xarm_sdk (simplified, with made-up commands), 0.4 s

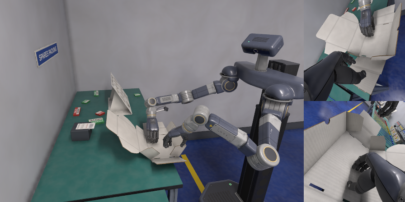R 612 -108 837, 0 0 -100, 6 100 0, 39, tips 15 20 124, 21 73 125, 4 76 125, -12 77 122, -27 79 109. L 564 183 968, -2 3 -100, -69 72 4, 42, tips 39 -36 120, 21 -89 125, 4 -95 126, -12 -95 121, -28 -95 107. Base. Camera 863 977 1552, -19 -91 -38, -98 20 1
right.set_servo_cartesian([611.7, -107.5, 837.2, -179.9, 0.3, 176.8])
right.set_gripper_position(348)
right.move_thumb(15.3, 20.1, 124.1)
right.move_index(20.7, 73.2, 124.9)
right.move_middle(3.9, 75.6, 124.7)
right.move_ring(-12.3, 77.0, 121.7)
right.move_little(-27.2, 79.2, 109.2)
left.set_servo_cartesian([563.8, 183.3, 968.4, 177.9, 0.1, -136.4])
left.set_gripper_position(368)
left.move_thumb(39.3, -35.7, 120.0)
left.move_index(21.4, -89.1, 125.4)
left.move_middle(4.3, -95.3, 125.6)
left.move_ring(-12.5, -95.2, 121.2)
left.move_little(-28.3, -95.3, 106.6)
base.move(0.0, 0.0, 0.0)

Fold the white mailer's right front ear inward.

right.set_servo_cartesian([610.4, -109.1, 826.4, -180.0, 0.0, 176.8])
right.set_gripper_position(371)
right.move_thumb(15.1, 19.1, 123.9)
right.move_index(21.0, 76.0, 125.4)
right.move_middle(4.0, 75.8, 124.8)
right.move_ring(-12.4, 76.5, 121.7)
right.move_little(-27.2, 79.0, 109.2)
left.set_servo_cartesian([593.4, 49.0, 962.4, 179.4, 0.0, -121.5])
left.set_gripper_position(420)
left.move_thumb(14.9, -17.4, 124.2)
left.move_index(20.7, -79.7, 125.2)
left.move_middle(4.3, -81.3, 125.4)
left.move_ring(-12.6, -78.5, 121.3)
left.move_little(-27.2, -81.5, 109.5)
base.move(0.0, 0.1, 0.0)
